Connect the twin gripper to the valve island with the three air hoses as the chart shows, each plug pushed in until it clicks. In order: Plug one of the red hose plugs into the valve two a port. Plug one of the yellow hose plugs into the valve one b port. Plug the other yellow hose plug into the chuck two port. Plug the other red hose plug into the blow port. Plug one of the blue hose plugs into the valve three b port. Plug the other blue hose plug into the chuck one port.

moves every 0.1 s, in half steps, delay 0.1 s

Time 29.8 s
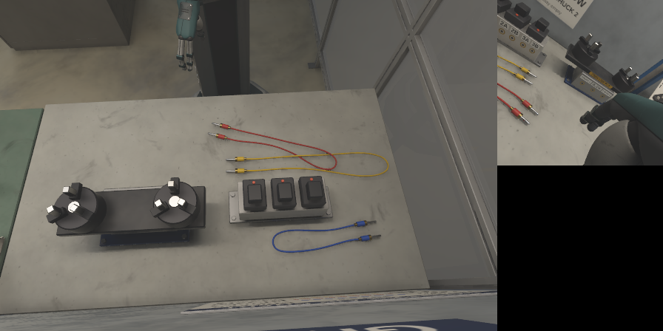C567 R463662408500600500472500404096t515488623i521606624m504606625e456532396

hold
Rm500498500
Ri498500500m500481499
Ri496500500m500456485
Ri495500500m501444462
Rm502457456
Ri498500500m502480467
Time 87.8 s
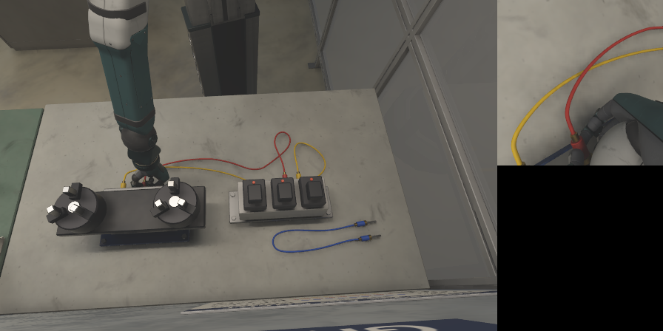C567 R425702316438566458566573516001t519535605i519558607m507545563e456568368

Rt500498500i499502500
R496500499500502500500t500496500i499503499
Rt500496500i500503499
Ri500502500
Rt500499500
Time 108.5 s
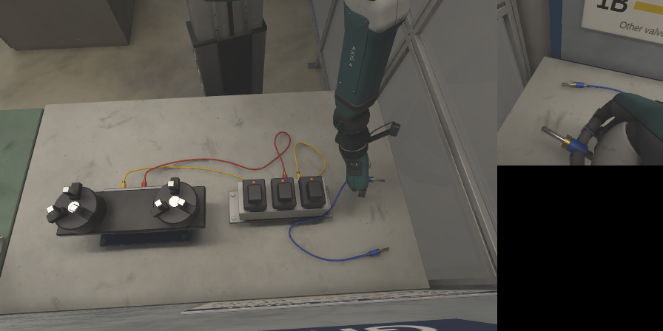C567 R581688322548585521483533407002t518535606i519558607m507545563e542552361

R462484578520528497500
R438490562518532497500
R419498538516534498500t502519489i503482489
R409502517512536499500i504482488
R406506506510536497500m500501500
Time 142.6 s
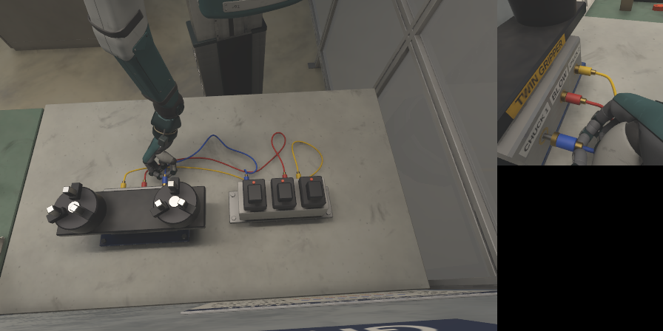C567 R443704325535575444408540497000t516538605i519552608m507545563e451566357

R494492469
R494492462499496502500
R499502498500500500500 B500500500
hold
R499500496
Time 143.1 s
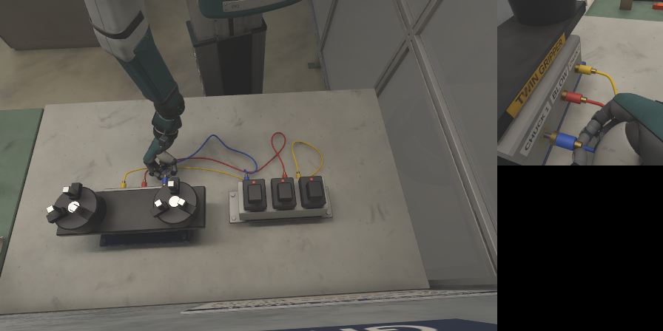C567 R443704325534575443409541498000t517539605i519552607m507545563e452567356

hold
hold
hold
R500500500500500500500
hold
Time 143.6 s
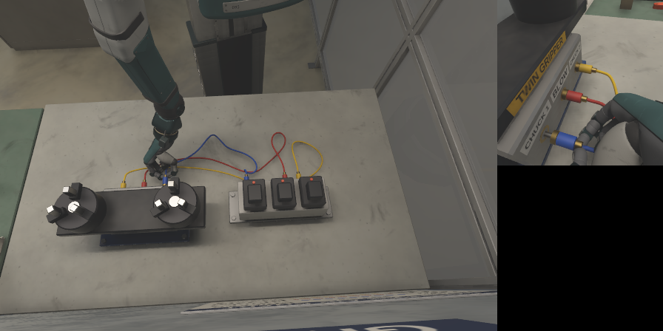C567 R443704325535575444409541498000t517539604i519552607m507545563e452567356

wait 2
Rt503517490i504482487
Rt502509496i502492494m500499504
Rt501497501i499505499m500498507
Rt501491502i499512500m500500507
Rt501489503i498513501m500500505
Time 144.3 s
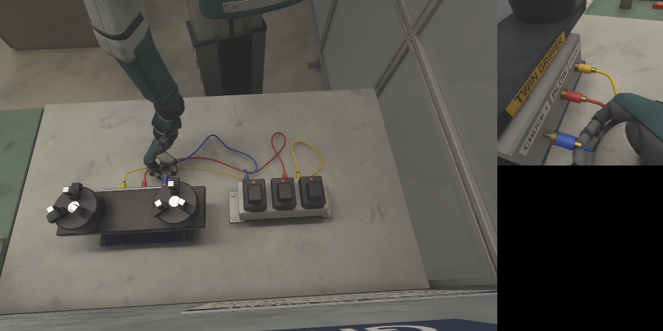C567 R443704325535575444409541498000t517538605i519553607m507544566e451567357

Ri498511501m500500504
Rt500497501i499504501m499500508
Rt500500499
R500498500499502498500t500501499m499501507
R498494499497508497500
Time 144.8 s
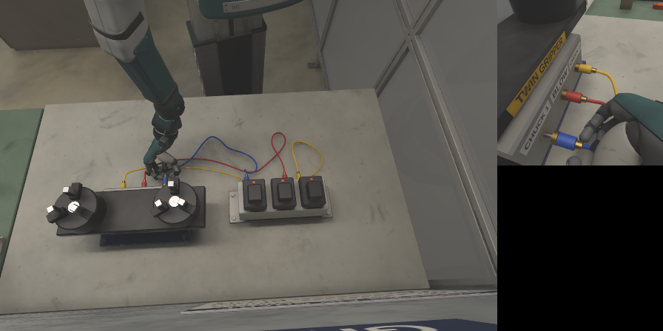C567 R443704325535575444409541498011t518529607i517566608m506543575e451567357

R497492497495512495500i500499500
R500494494494514493500m500501502
R501498489494514491500i500499499m500501500
R501500487494512491500i500499499
R500500485496510493500
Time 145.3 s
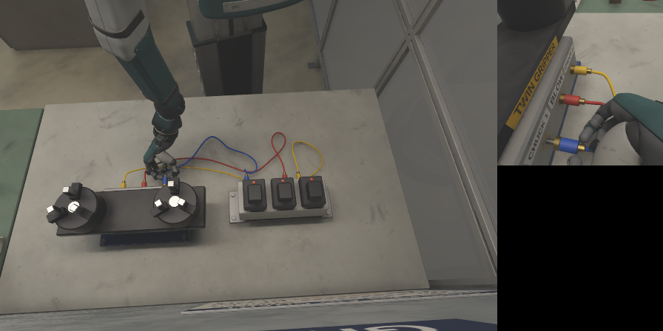C567 R443703324533571437411546505010t518529606i517565608m506543578e452566356

Ri500499500m500501500
Rm501500499
hold
hold
hold
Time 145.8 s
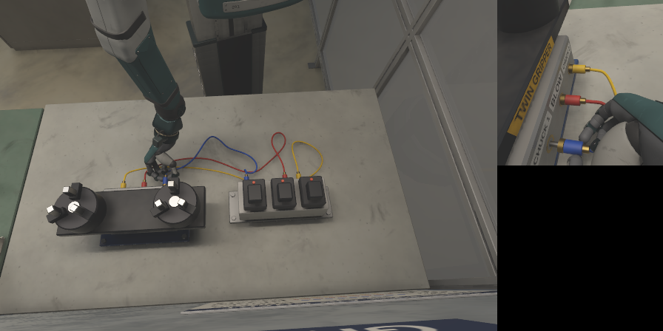C567 R443703322532569435413549509010t518529606i518564608m507544575e453566356

R498498492502498499500m500499500
R497498490506496500500t500504499i500497499m499499498
R496498493t500504500i501496500m499499500
Rt500504500i501495500
Rt500503501i500496501m500500501
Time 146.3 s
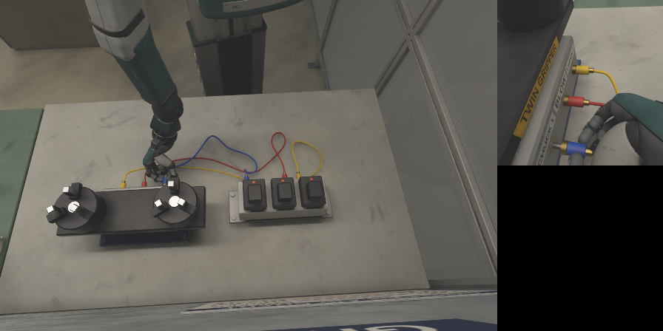C567 R443702321533570437413549508005t518532606i518562607m506543573e453565356

R499500498500500500500t500502500i500495500
Rt500501498i500496498
Rt501510494i502488493m500500498
Rt502518489i504482488m500500497
Rt502520489i504481488m500500497
Rm500500497
Ri504480487m500500497
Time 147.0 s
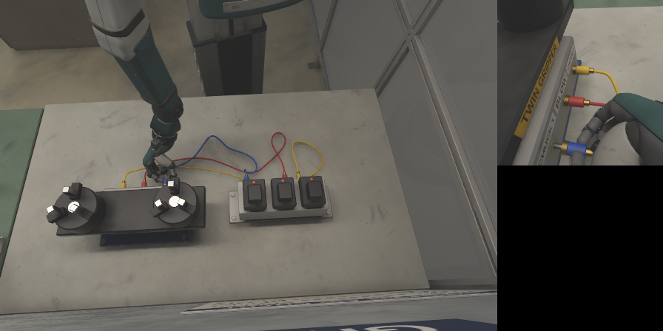C567 R443702321533570437413549508002t518534606i518559608m506543570e453565356

Rt502520488m500500497
Rm500500497
R497502497
R497500490m500500497
R496500485
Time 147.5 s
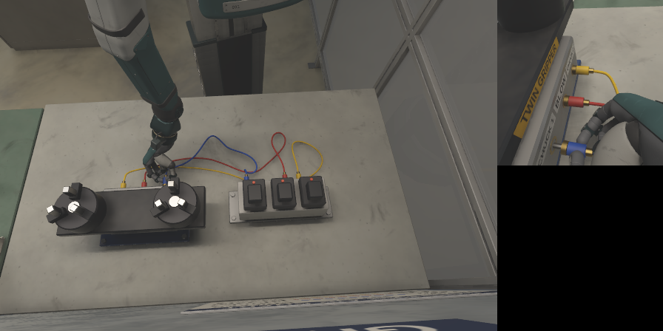C567 R443702321533570437413549508002t518535606i519559608m506543566e453565356

R496500478500498500500
R497500474m500501498
R496500470
R496502470501496502500
R497502480
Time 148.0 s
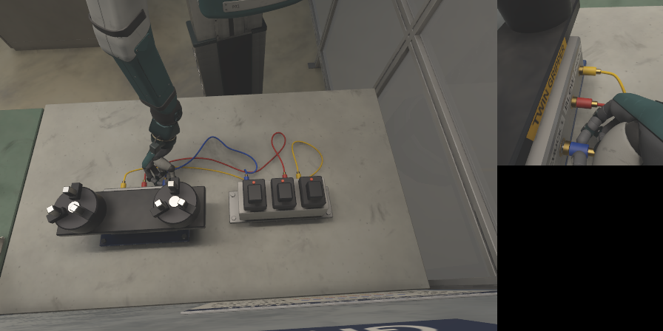C567 R443702319534570437413549508002t516535605i519559609m506544563e454565356

hold
hold
R496500493500500500500
R496500499500502500500
R496500499
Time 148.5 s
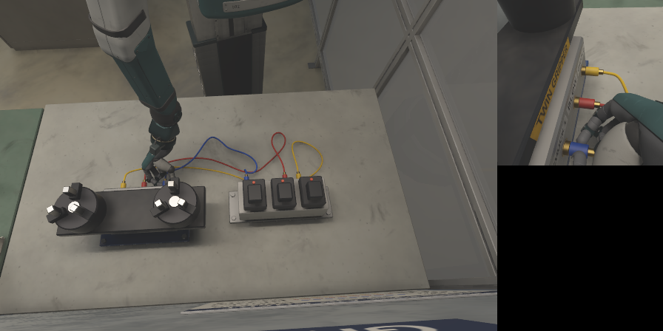C567 R443702318534570438413549507002t516535605i519559609m506544563e454565356

R496500499
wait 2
R496500501t502510495i502489494
Rt500500499i500499500
R496500501t500498500i500502500
R496500501t499497500i499504500
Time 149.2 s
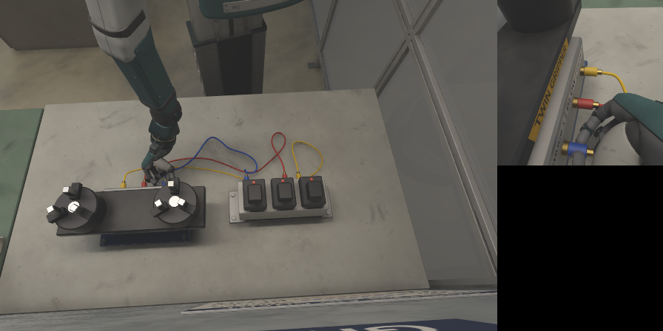C567 R443702318534570438413549508002t517535606i520559609m506544563e454565356

hold
hold
R500500500i500502500
Ri499502500
R501500502i499503500
R499496511500502500500
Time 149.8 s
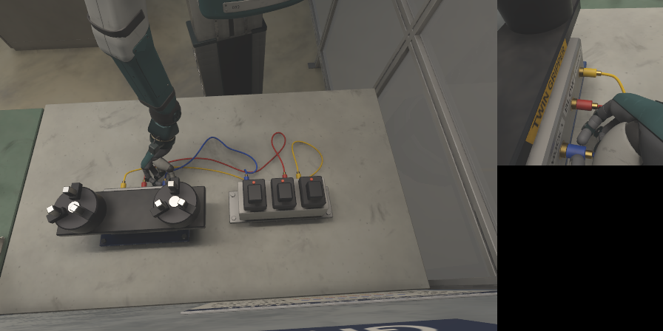C567 R442702319534570438413549508007t516532606i518562609m506544563e453565356

R495492522500504500500
R492480531500506500500t501501500i500502500m500499503
R489466536500508500500t502500500m500500506
R490452540500508500500i500500499m500500506
R495440545500506500500t501493500i499505499m500500506
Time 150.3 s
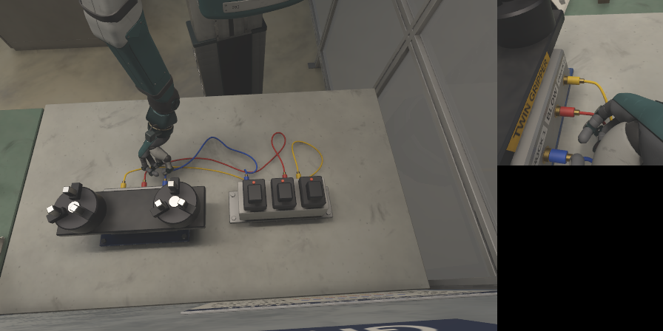C567 R440696326531570436413549512008t517532606i518565609m506544567e451560359

R497430552500508500500t499486502i498513499m500500505
R499424558500510500500t498488502m500500505
R499428558500510500500t498490501m500500503
R498436554500510500500t499496499
R498446546500508500500
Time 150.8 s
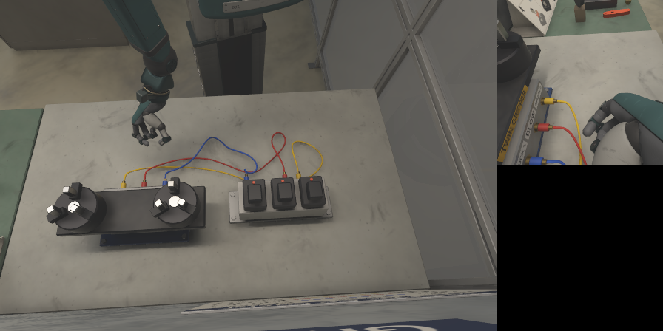C567 R439677340525570433415549519028t516518608i516577608m506544574e451542370

R499458535500506500500
R499478519500504500500
R500494506
hold
hold
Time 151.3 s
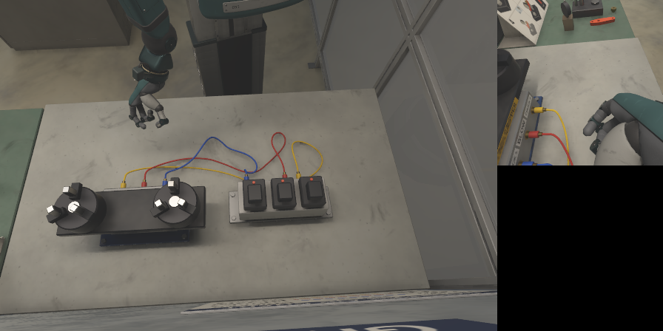C567 R439670347522570432415549522029t516517607i516578608m506544574e452533377

hold
hold
hold
hold
hold
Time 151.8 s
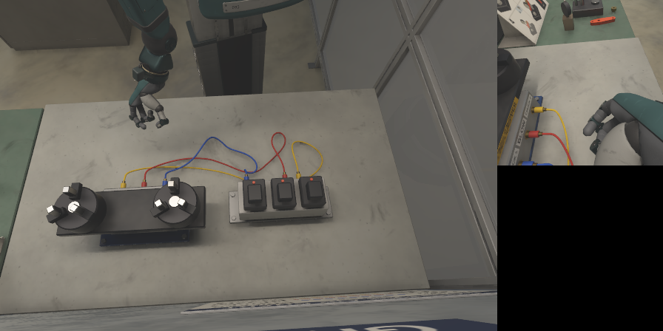C567 R439670347522570432415549522029t516517607i516578608m506544574e452533377

hold
hold
hold
hold
hold
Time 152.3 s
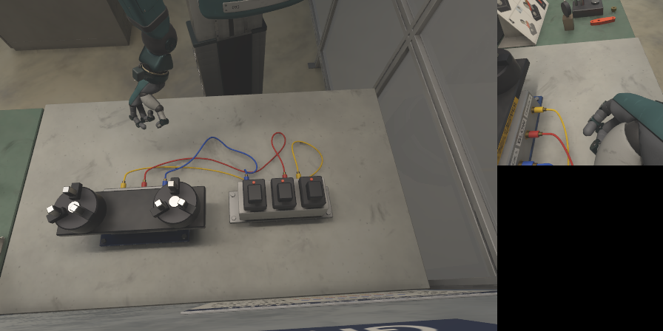C567 R439670347522570432415549522029t516517607i516578608m506544574e452533377

done
